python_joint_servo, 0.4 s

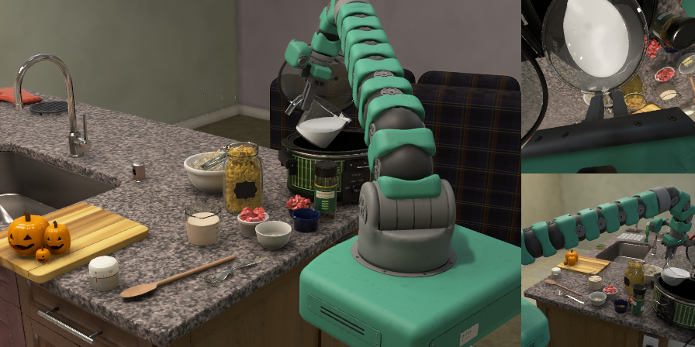R joints 37 25 1 0 17 35 -93, 682 -387 269, 22 21 -95, -85 52 -8, 15. Torso joints 487. Camera -669 938 763, 71 -61 -35, -65 -76 -1
arm.servo_j([0.638, 0.430, 0.018, -0.005, 0.305, 0.603, -1.622])
arm.gripper.move(0.015)
torso.move(0.487)

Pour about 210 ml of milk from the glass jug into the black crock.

arm.servo_j([0.651, 0.434, 0.020, 0.017, 0.295, 0.574, -1.662])
arm.gripper.move(0.007)
